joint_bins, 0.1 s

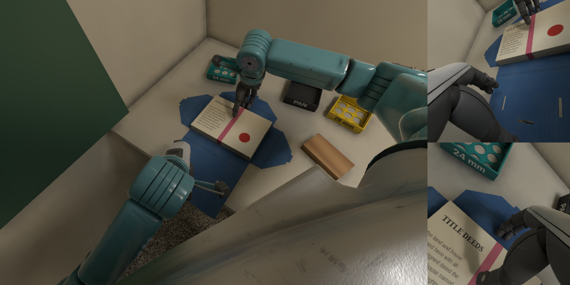R joints 45 53 -50 104 50 -95 101, 450 -312 34, -20 37 -90, 42 -80 -43, 67, tips 15 10 124, 21 90 126, 4 95 124. L joints 26 0 -64 121 -8 -104 43, 322 -66 76, -4 0 -100, -94 35 4, 96, tips 15 12 123, 21 -106 124, 4 -106 125. Torso joints 308. Base. Head -29 60. Camera 126 -32 546, 44 -25 -87, -49 -87 0

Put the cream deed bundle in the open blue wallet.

131 128 126 134 121 121 131 200 128 128 128 128 128 128 128 127 129 128 128 128 128 128 128 128 255 128 128 128 128 128 128 128 128 128 128 128 128 128 128 128
